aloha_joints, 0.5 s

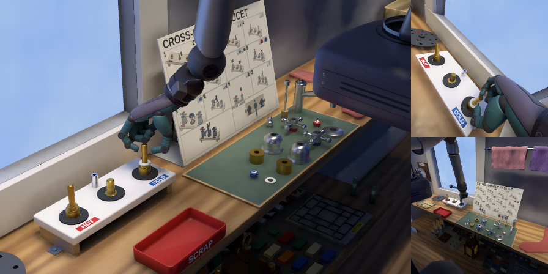R joints -12 74 -2 94 -47 -32 31, 532 180 96, -7 15 -99, 83 56 3, 14, tips 17 26 106, 18 67 108, 7 43 74, -10 41 65, -21 39 59. Torso joints 870. Base. Camera -370 872 734, 64 -61 -47, -69 -73 1
[-0.215, 1.292, -0.040, 1.647, -0.821, -0.560, 0.536, 0.15, 0.017, 0.026, 0.106, 0.018, 0.067, 0.108, 0.007, 0.043, 0.074, -0.010, 0.041, 0.065, -0.021, 0.039, 0.059, 0.870, 0.000, 0.000, 0.000]

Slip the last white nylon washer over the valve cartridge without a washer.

[-0.155, 1.186, -0.065, 1.777, -0.963, -0.607, 0.533, 0.15, 0.017, 0.026, 0.106, 0.018, 0.067, 0.108, 0.007, 0.043, 0.074, -0.010, 0.040, 0.066, -0.021, 0.039, 0.059, 0.870, 0.000, 0.000, 0.000]
